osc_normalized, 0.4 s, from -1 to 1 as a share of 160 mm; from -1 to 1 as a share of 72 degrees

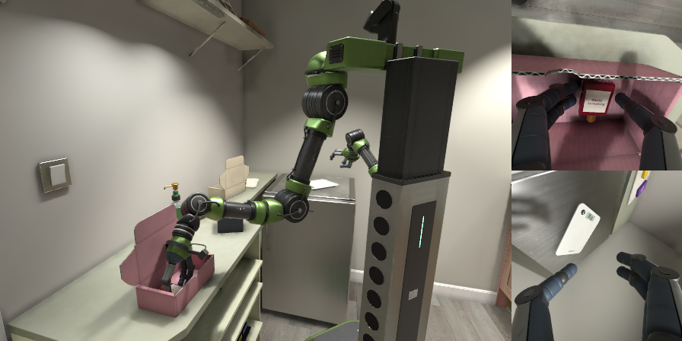R 527 -267 210, 87 -1 -49, 40 61 68, 57, tips 0 -37 145, 12 36 146, -12 37 146. L 25 772 28, -7 15 -99, -70 70 15, 54, tips 0 35 145, 12 -35 147, -12 -37 147. Base. Camera -726 895 540, 87 -44 -23, -45 -89 0

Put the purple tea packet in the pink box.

[0.000, 0.000, 0.000, 0.000, 0.000, 0.000, 0.09, 0.000, 0.000, 0.000, 0.000, 0.000, 0.000, 0.000, 0.000, 0.000, 0.024, -0.005, 0.155, 0.000, 0.000, 0.000, 0.14, 0.000, -0.012, 0.000, 0.000, 0.012, 0.000, 0.000, 0.012, 0.000, 0.000, 0.000, 0.000]
